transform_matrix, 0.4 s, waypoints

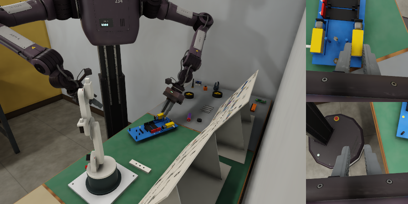R 319 -137 147, -30 57 -76, 89 46 -1, 23. L 366 181 66, 10 -57 -82, -99 -17 -1, 18. Base. Camera 1122 -178 546, -83 32 -45, 36 93 0
right matrix: -0.345 0.889 -0.301 0.319 0.681 0.458 0.572 -0.137 0.646 -0.008 -0.763 0.147; gripper: 0.023
left matrix: 0.135 -0.986 0.102 0.366 -0.806 -0.169 -0.568 0.181 0.577 -0.005 -0.817 0.066; gripper: 0.018
base: 0.000 0.000 0.000

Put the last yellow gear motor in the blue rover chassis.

right matrix: -0.347 0.890 -0.297 0.319 0.685 0.457 0.568 -0.137 0.641 -0.007 -0.768 0.147
left matrix: 0.126 -0.987 0.097 0.366 -0.783 -0.159 -0.601 0.179 0.609 -0.001 -0.793 0.057; gripper: 0.009
